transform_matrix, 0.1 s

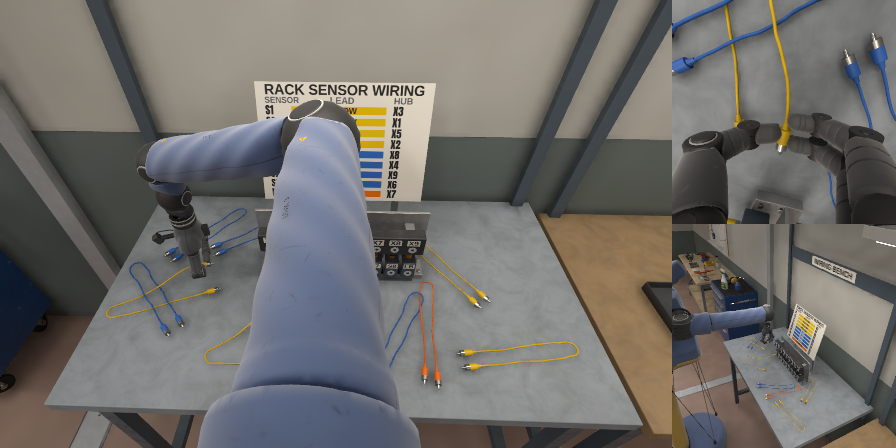R 826 104 39, 1 1 -100, 97 25 1, 6, tips 0 -14 157, 15 13 159, -15 14 159. Base. Camera 157 -264 853, 72 -1 -70, -2 -100 0
matrix: -0.247 0.969 0.005 0.826 0.969 0.247 0.007 0.104 0.005 0.007 -1.000 0.039; gripper: 0.006; thumb: 0.000 -0.014 0.157; index: 0.015 0.013 0.159; middle: -0.015 0.014 0.159
base: 0.000 0.000 0.000

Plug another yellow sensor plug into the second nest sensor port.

matrix: -0.264 0.964 0.002 0.823 0.964 0.264 -0.001 0.108 -0.002 0.002 -1.000 0.091; gripper: 0.000; thumb: 0.000 -0.003 0.150; index: 0.015 0.003 0.153; middle: -0.015 0.003 0.154
